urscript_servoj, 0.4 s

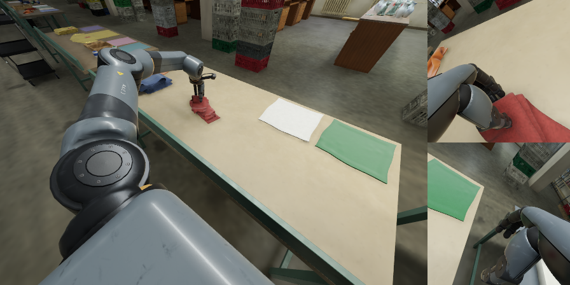R joints 108 108 -102 111 -98 62 -133, 529 -365 1000, 0 0 -100, 94 -33 0, 70, tips 17 4 123, 27 90 125, 6 90 124, -16 90 121. L joints 77 77 -101 50 -80 45 -148, 650 565 841, -7 -5 -100, -77 -64 9, 36, tips 17 -20 126, 26 -73 128, 6 -72 128, -14 -67 126. Torso joints 560. Base. Head 38 50. Camera 111 47 1311, 51 40 -77, 62 -79 0
servoj([1.8783, 1.8811, -1.7809, 1.9286, -1.7121, 1.0837, -2.3246]) # right
rq_move(69) # right
set_thumb([0.017, 0.004, 0.123]) # right
set_index([0.027, 0.090, 0.125]) # right
set_middle([0.006, 0.090, 0.124]) # right
set_ring([-0.016, 0.090, 0.121]) # right
servoj([1.3433, 1.3521, -1.7585, 0.8760, -1.3973, 0.7807, -2.5882]) # left
rq_move(160) # left
set_thumb([0.017, -0.020, 0.126]) # left
set_index([0.026, -0.073, 0.128]) # left
set_middle([0.006, -0.072, 0.128]) # left
set_ring([-0.014, -0.067, 0.126]) # left
set_torso([0.560])
set_base([0.000, 0.000, 0.0000])
set_head([0.6648, 0.8729])

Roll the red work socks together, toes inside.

servoj([1.8784, 1.8824, -1.7808, 1.9294, -1.7121, 1.0836, -2.3250]) # right
set_index([0.027, 0.090, 0.124]) # right
set_ring([-0.016, 0.091, 0.121]) # right
servoj([1.3506, 1.3482, -1.7440, 0.8500, -1.3648, 0.8360, -2.6314]) # left
rq_move(0) # left
set_thumb([0.017, 0.013, 0.122]) # left
set_index([0.029, -0.105, 0.124]) # left
set_middle([0.006, -0.107, 0.124]) # left
set_ring([-0.018, -0.107, 0.121]) # left
set_base([0.000, 0.000, 0.0003])
